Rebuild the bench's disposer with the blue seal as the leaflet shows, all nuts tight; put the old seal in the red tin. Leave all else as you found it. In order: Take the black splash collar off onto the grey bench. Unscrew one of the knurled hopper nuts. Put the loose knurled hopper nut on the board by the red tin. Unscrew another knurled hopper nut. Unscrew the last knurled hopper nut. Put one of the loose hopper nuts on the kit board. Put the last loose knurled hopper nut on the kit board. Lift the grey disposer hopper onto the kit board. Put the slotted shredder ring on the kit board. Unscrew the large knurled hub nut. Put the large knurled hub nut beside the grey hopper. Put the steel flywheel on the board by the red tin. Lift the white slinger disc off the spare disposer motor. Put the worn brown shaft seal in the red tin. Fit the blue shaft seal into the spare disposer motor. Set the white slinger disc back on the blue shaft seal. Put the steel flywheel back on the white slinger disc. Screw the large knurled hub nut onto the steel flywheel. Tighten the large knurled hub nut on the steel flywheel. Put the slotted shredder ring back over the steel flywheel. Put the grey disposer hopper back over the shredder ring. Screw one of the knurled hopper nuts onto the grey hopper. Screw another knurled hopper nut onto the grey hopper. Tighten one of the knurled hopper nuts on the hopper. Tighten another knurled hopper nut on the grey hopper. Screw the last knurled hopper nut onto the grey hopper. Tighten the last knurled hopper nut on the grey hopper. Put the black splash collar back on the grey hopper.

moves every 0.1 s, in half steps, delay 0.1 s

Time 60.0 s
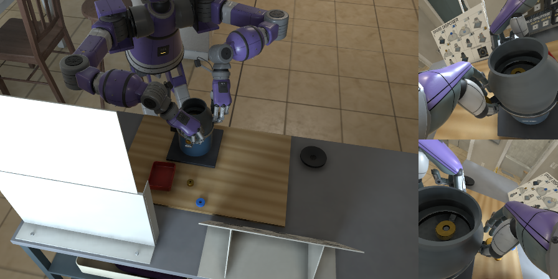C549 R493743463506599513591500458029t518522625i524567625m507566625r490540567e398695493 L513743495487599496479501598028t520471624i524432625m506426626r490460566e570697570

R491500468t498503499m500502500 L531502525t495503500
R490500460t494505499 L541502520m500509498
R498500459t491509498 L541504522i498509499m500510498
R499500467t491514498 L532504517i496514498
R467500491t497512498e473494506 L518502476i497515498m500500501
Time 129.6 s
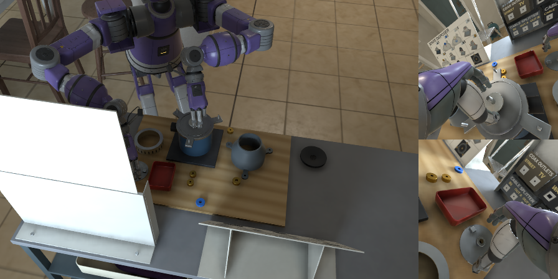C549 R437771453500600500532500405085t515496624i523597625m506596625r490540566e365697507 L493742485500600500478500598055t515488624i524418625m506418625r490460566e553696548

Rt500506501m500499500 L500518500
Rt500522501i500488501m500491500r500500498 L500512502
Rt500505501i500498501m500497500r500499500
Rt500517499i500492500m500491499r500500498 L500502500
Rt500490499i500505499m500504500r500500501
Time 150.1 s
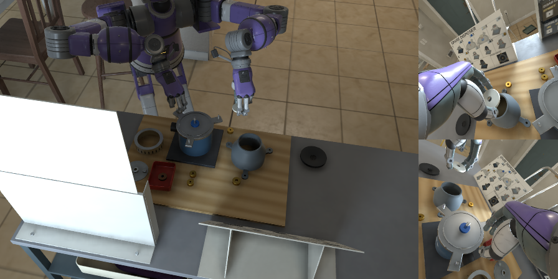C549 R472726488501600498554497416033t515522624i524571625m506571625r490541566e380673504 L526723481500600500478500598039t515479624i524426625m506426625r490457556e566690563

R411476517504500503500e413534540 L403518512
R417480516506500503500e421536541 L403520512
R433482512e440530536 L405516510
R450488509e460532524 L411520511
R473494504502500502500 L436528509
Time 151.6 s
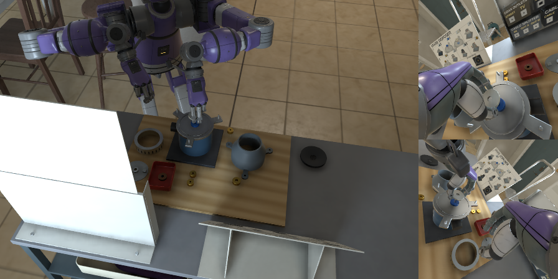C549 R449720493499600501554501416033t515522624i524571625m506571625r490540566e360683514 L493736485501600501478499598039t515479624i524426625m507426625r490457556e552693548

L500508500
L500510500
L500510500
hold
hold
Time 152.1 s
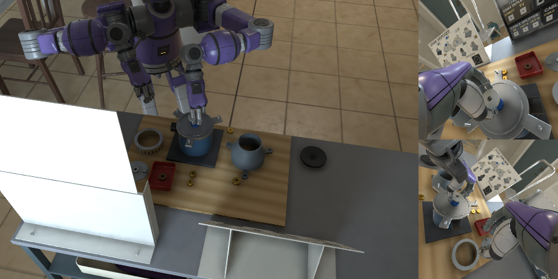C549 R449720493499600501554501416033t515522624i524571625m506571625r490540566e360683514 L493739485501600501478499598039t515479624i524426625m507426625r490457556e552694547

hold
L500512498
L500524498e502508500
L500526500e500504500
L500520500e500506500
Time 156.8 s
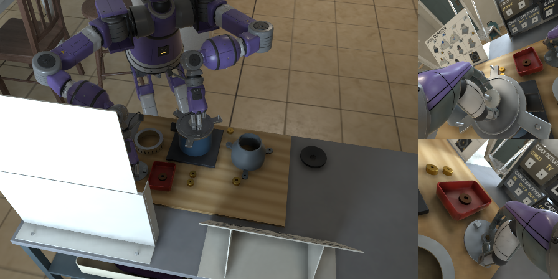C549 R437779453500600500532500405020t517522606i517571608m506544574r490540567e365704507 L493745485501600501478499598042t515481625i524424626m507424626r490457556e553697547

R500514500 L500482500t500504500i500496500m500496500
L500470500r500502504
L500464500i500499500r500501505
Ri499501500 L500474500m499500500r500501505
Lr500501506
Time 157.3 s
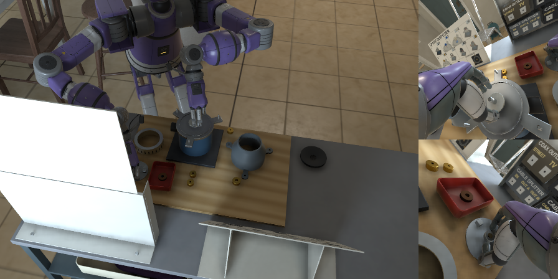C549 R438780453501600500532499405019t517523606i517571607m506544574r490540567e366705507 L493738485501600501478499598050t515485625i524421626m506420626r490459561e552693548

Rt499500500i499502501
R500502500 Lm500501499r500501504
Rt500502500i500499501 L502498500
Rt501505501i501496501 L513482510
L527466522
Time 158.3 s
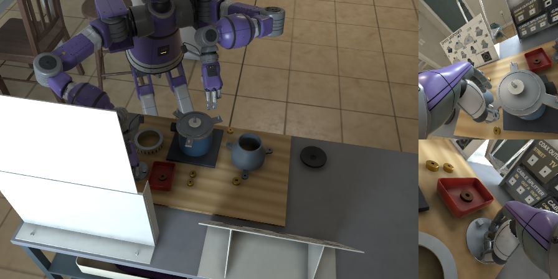C549 R438780453501600500532499405009t517529607i518562608m506544574r490540567e366705507 L511726501500600499478501598049t515485625i524421626m506421625r490460566e567689565

Ri500500501 L568472559
Rt500501499i500498499r500500499 L564474556
Rt500505497i501494497m500500497r500500497 L561476552
Rt501509496i502490495 L550480542
Rm500500497r500500497 L536486530500500500500
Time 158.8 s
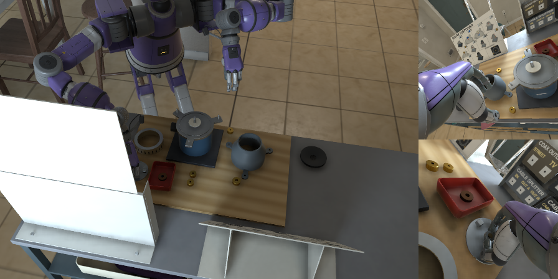C549 R438780453501600500532499405007t517530606i518562607m506544572r490540564e366704507 L526720514500600499478501598049t515485625i524421626m506421625r490460566e576689587

Rt501510496i502489495m500500497r500500497 L520492515
Rm500500497r500500497
Rm500500497r500500497 L500500500
Rm500500497r500501497
R500498500
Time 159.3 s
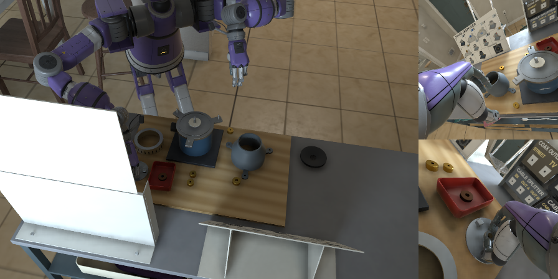C549 R437780453500600500532500405007t518531606i518562607m506544567r490541559e366704507 L529719516500600499478501598049t515485625i524421626m506421625r490460566e577690591

R502486500i502488495m500500497r500501497
R508454503
R515422508
R535414521m500501498r500501499
R556418533e525466483
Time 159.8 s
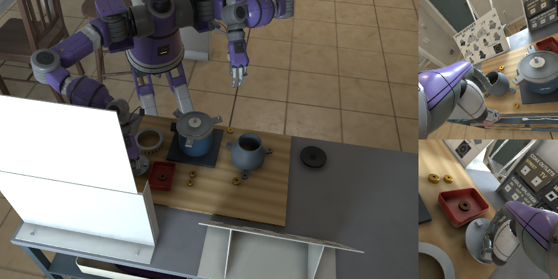C549 R441767455501600500531499405007t518531607i519561608m506544564r490542556e365700507 L529719516500600499478501598049t515485625i524421626m506421625r490460566e577690590

R569424539
R573428541
R575430541
R574432543e557460472
R574432543e562456477
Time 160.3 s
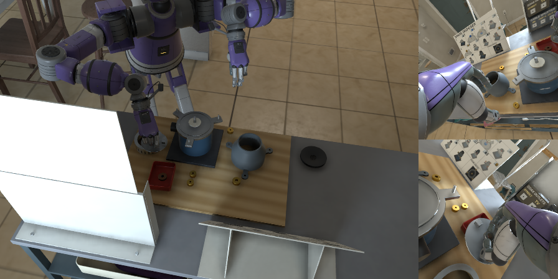C549 R460748466500600500531499405007t518531607i519561608m506545563r490543556e377691500 L529719516500600499478501598049t515485625i524421626m506421625r490460566e577690590

R576434544498500500500e570458478
R578444544e572462480
R582450547e581462484
R588464550e587466487
R586478547e590474491
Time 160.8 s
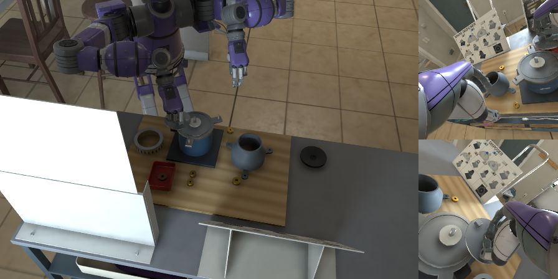C549 R483734479501600499531499405007t518531607i519561608m506545563r490543556e399680495 L529719516500600499478501598049t515485625i524421626m506421625r490460566e577690590

R565500538
R539518524
R515528508
R504526501
R500516502
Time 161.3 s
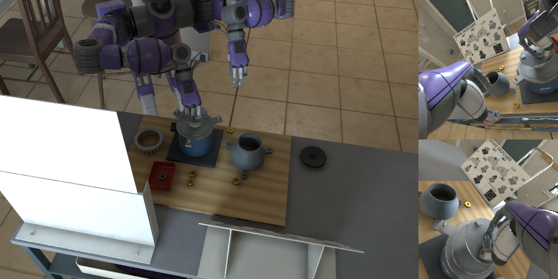C549 R492738485500600499531499405007t518531607i519561608m506545563r490543556e410681494 L529719516500600499478501598049t515485625i524421626m506421625r490460566e577690590

hold
R500500500
hold
hold
R500498500
R500498498
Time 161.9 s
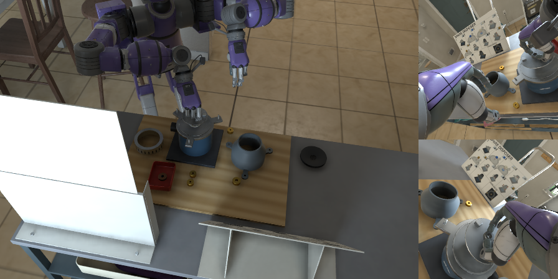C549 R492739485501600499531499405007t518531607i519561608m506545563r490543556e410682494 L529719516500600499478501598049t515485625i524421626m506421625r490460566e577690590

R501500496502498498500
R499504496
R498506498
R500508500
R500508500
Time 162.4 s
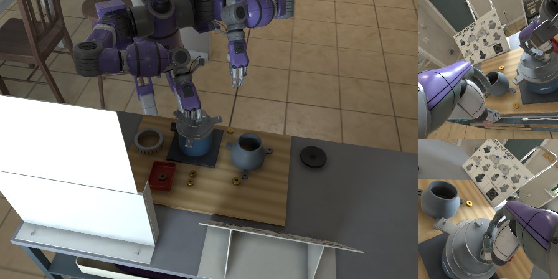C549 R492740484501600500532499405007t518531607i519561608m506545563r490543556e409683494 L529719516500600499478501598049t515485625i524421626m506421625r490460566e577690590

R500506500
hold
hold
R500500500
R500494502
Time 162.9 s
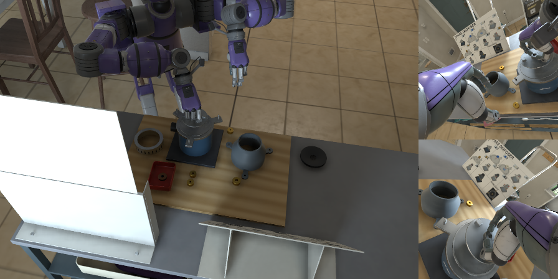C549 R492740484501600500532499405007t518531607i519561608m506545563r490543556e409683493 L529719516500600499478501598049t515485625i524421626m506421625r490460566e577690590

R500494502
R499494504
R499498504
R500502502
R500508500
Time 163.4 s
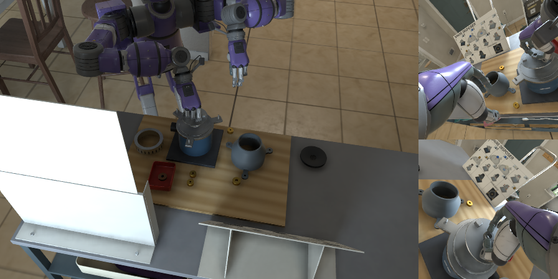C549 R492740485501600500532499405007t518531607i519561608m506545563r490543556e409683494 L529719516500600499478501598049t515485625i524421626m506421625r490460566e577690590

R500508500
R500504500
hold
hold
R500514500e502500500
R500528500
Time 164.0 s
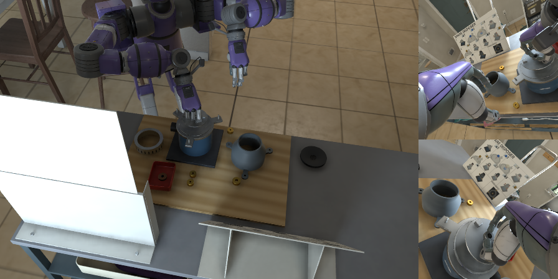C549 R492741485501600500532499405007t518531607i519561608m506545563r490543556e410683493 L529719516500600499478501598049t515485625i524421626m506421625r490460566e577690590

R500524500
R500514500
hold
hold
hold
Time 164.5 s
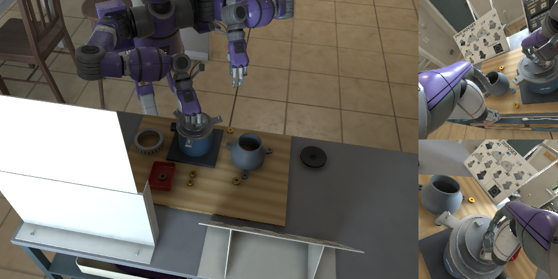C549 R492746484501600500532499405007t518531607i519561608m506545563r490543556e410685493 L529719516500600499478501598049t515485625i524421626m506421625r490460566e577690590

Rt502510495i501489493r500501500
R500502500t502508496i501491495 Lt500497500i500503500m500502500
R500500500t500503499i500497499r499500500 Lt500495500
Rt499500500i501500500r500499500 Lt501477496i499511499m500510498r500500498
Rt499498500i500501500 Lt500498500i500501500m500501500r500499500
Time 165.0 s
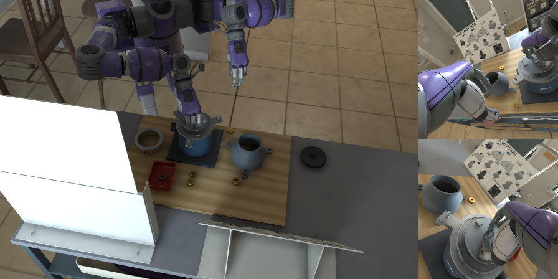C549 R492746484501600500532499405008t518530607i519562609m506545563r489543556e410685493 L529719516500600499478501598037t515477624i523426625m506425625r490460566e577690590

R500498500t499497500i500502500 Lt501482496i499510498m500510498r500500499
R500494500t500497500i500502500 Lt499510501i501497500m500498501r500500501
R500488500t500496500i500504500
R500476500t500499500m500500501 Lt499512502
R496466499i499502499m500499505r500499505 L501502496
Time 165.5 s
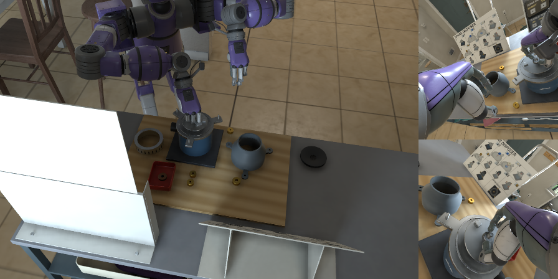C549 R492742484501600500532499405015t517526607i519567609m506545564r490542556e410684493 L529719516500600499478501598039t515480624i524426625m506426625r490460566e577690590

R480458497500494500500t500501499m500500506 L502512474e496500483
R459454492500486500500m500500506r500500506 L501524450e493502467
R431466486500478500500i499500500m500500506r500499505 L501536427e489506454
R412484483500472502500m500499505r500499504 L501544415e484516443
R417490486500474502500r500499503 L501544409
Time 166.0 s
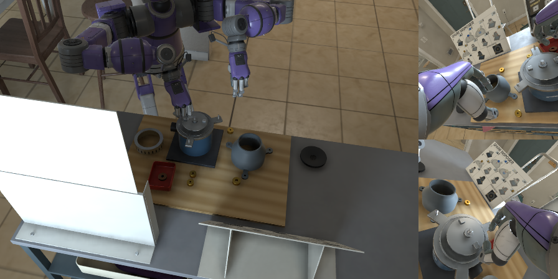C549 R478734482501600499546499411013t517527606i517567608m506544573r490541564e391682497 L529727501500600500478500598040t515481625i524426625m506426625r490460566e575692580

R439494491502482502500 L503544410
R468498495502490502500 L504546408
L504546408
L503544410e468518445
L504544408e461516439
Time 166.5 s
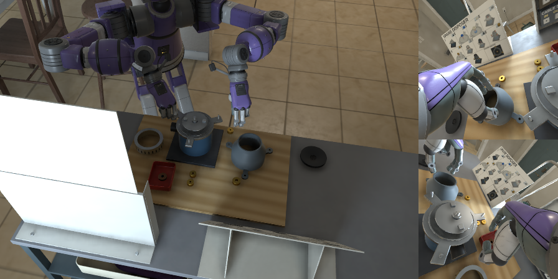C549 R470733481500600500554500416013t517527606i517567608m506543574r490540566e381684500 L530740474500600500478500598040t515481625i524426625m506426625r490460566e567698563

L502544407e456520441
L501544409e450522440
L503548411
L503554415
L502562421
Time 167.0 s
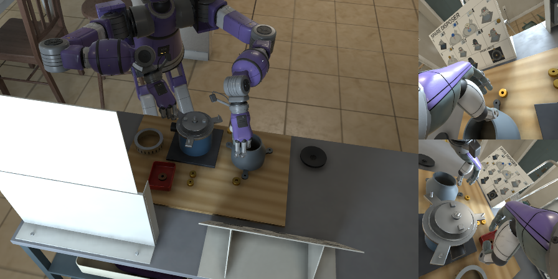C549 R470733481500600500554500416013t517527606i517567608m506543574r490540566e381684500 L531752452500600501478499598040t515481625i524426625m506426625r490460566e552704547

L502566434
L501568454
L502562474
L502544488
L501524496
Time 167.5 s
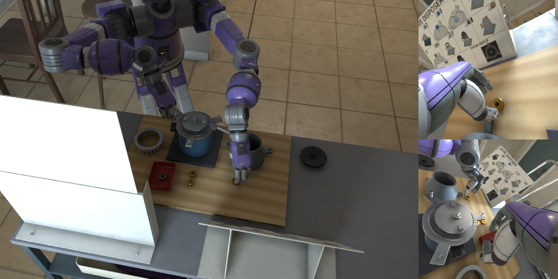C549 R470733481500600500554500416013t517527606i517567608m506543574r490540566e381684500 L531768441500600500478500598040t515481625i524426625m506426625r490460566e539713539

L500510500
hold
L500500500
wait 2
Rt500496505i499508504m500501505r500500501
Rt500478514i498528508m498512523r499502515
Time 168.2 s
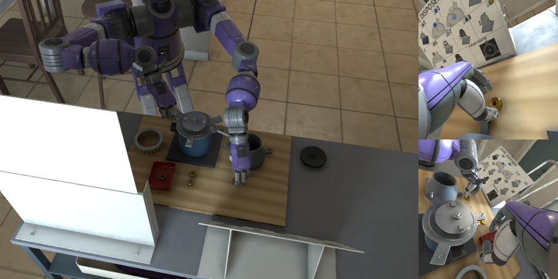C549 R470733481500600500554500416013t517527606i517567608m506543574r490540566e381684500 L531770441500600499478501598040t515481625i524426625m506426625r490460566e539714539

Rt500457512i501545504m497546540r497525542
Rt496447497i504550495m498577530r497561546
Rt496459486i506534491m500574508r498586520
Ri504517493r500566496
Rt500493493
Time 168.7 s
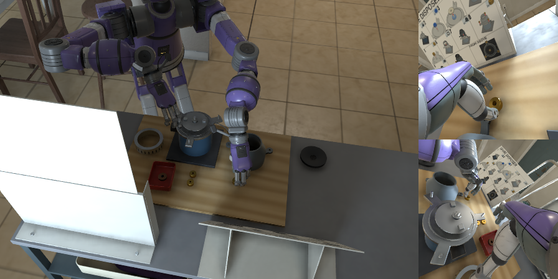C549 R470733481500600500554500416096t514467610i520627609m504623612r487613614e381684500 L531770441500600499478501598040t515481625i524426625m506426625r490460566e539714539

Rt501498498r501509494
Rt501502502i500498502m500497503r500498503 L500502500
Rt501508507i500492507m500491508r500491508 L502510502
R500498500t500510509i500496504m500497502r500495505 L502520502502500500500
Rt500515509i500491505m500495501r500496503 L502524502
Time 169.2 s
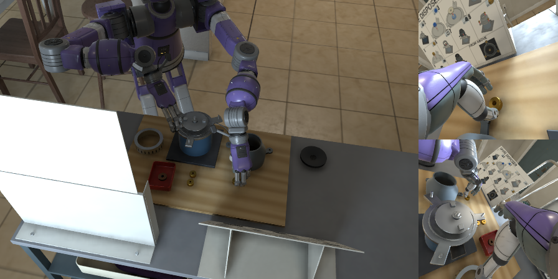C549 R470733481500600500554500416096t515468611i521625611m504625614r487624611e381684500 L531771441500600499478501598040t515481625i524426625m506426625r490460566e539715539

Rt500499500i500497502m500496503r500496503 L500524500
Rt500498498i500496503m500497503 L500520500
Rt500496498i500499502m500497503 L500514500e498500500
Rt500501500i500498502m500498502 L500506500
Rm500498502
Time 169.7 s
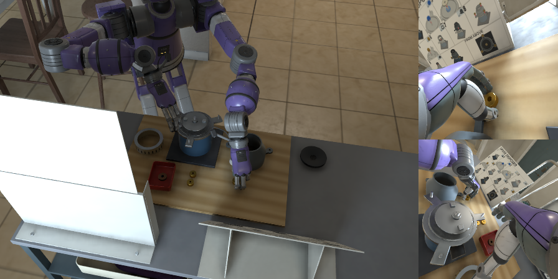C549 R470733481500600500554500416096t515473614i521619616m504620616r488619614e381684500 L531776442500600500478500598040t515481625i524426625m506426625r490460566e538716539

Rt500503501m499500500
Rt500516507i500489504m500493502
R496504499t500501501i500498501m500498501r500499501 Lt500496500i500502500m500502500
R485518504500504500500t500498500m500501500 Lt500490500i500508500m500508500
R473536508500510500500t500499500i500502500m500501500 Lt500488500i500511500m500511500
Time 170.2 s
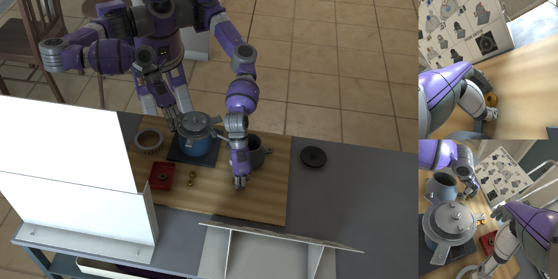C549 R470733481500600500554500416096t515481618i521614618m504616618r488619615e380685500 L531776442500600500478500598037t515479625i524427625m506427625r490460566e538716539

R460552510500514500500t500498499i500502499m500501500e472518510 Lt500495500i500510500m500510500
R454562511500516500500i500501500m500500501 Lt500501500i500505500m500505500
R450568513500518500500 Lt501494498i499501499m500501499
R447570514500518500500 Lt502486497i499501499m500501499r500500497
R449570515500518500500 Lt502482495i499504499m500503498
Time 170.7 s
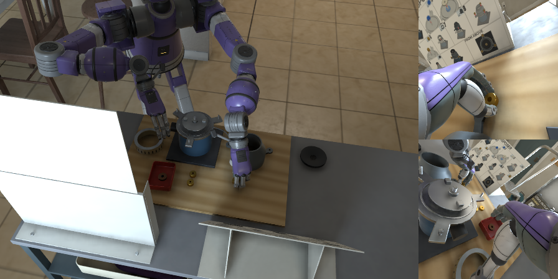C549 R458749484500600500541500409096t515477617i521617618m504618619r488618615e371693504 L531776442500600500478500598023t515473625i524435625m506435625r490460566e538716539

R454566513500518500500 Lt501485496m500505498r500500497
R466562509500512500500 Li499509498m500508497r500500497
R483550504500506500500e493518503
R494536501 L500496500r500500497
R498522500 L498486502r500500497
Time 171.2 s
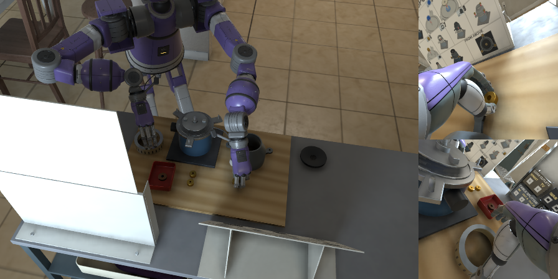C549 R449765486500600500530500405096t515477617i521617618m504618619r488618615e367700506 L531776442500600500478500598021t515470624i524434626m507435625r490460561e538716539

R500512502 L493460509
L483436520r500499498
L471424534
R500500500 L458424548
L454426554r500499499e539458524
